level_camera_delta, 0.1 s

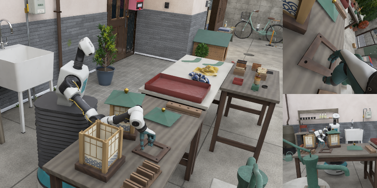R 110 944 1351, 10 96 -24, 65 12 75, 57, tips 15 11 124, 24 82 125, 6 83 125, -10 40 66, -22 39 60. Base. Camera 1758, 3 40 91, 100 -8 0

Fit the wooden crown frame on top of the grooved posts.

R502513494511486502499t500500500i500500500m500499500r500500499l500500500 B500500500
